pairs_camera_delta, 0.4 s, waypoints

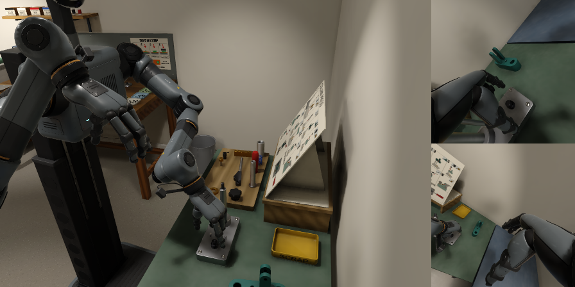R -190 0 620, 4 87 48, 92 16 -36, 96, tips 17 -13 122, 29 106 123, 6 107 125, -18 107 121. L -15 259 910, 6 86 51, -79 -27 54, 57, tips 17 3 124, 28 -97 126, 6 -44 74, -13 -40 66. Base. Camera 742, -4 -87 -48

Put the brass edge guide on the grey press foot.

R: position x=+0 y=+0 z=+0 thumb thumb_x=+0 thumb_y=+0 thumb_z=+0 | L: position x=-59 y=-53 z=+8 rotation rx=+7.2 ry=-1.7 rz=-7.5 grip=+1 thumb thumb_x=+0 thumb_y=+0 thumb_z=+0 index index_x=+0 index_y=+1 index_z=+0 middle middle_x=+0 middle_y=+0 middle_z=+0 ring ring_x=+0 ring_y=+0 ring_z=+1 | base forward=+0 left=+0 turn_left=+0.0
